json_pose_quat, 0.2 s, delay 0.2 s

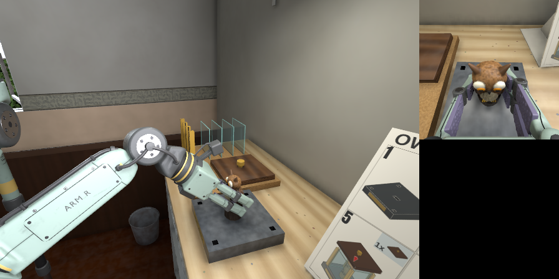R 813 -134 76, 76 13 -64, 17 -99 0, 44. Base. Camera 705 -533 378, 11 93 -35, 99 -12 -1
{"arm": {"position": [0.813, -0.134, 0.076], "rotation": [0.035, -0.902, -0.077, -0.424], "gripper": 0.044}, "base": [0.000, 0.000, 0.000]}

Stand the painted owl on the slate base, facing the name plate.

{"arm": {"position": [0.813, -0.134, 0.075], "rotation": [0.034, -0.902, -0.078, -0.423], "gripper": 0.068}}
